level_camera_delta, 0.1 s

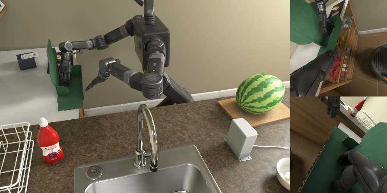R -493 883 1393, -1 100 0, 6 0 -100, 61, tips 14 8 124, 21 86 125, 3 83 125, -12 85 122, -27 87 109. L -230 824 1166, 17 98 -10, 83 -20 -52, 30, tips 56 -104 75, 27 -143 97, 4 -154 101, -18 -145 97, -40 -123 85. Base. Camera 1740, 1 59 81, 100 -2 0

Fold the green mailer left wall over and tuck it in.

R502515504503500499498t501501500i500498500m500500501r500500500l499500500 L497502500500500500501t501500500i501500501m501500499r500501500l500500500 B500500500
